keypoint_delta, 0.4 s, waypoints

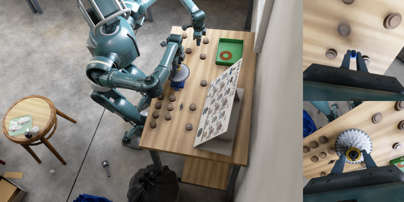R -28 1322 1060, 0 100 0, 44 0 90, 52. L 111 1412 1309, 1 100 -1, 24 1 97, 18. Base. Camera 1462, -11 84 53, 99 13 0

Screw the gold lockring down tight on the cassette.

R500501501566500500435500498 L500500500498501491503501510 B500500500
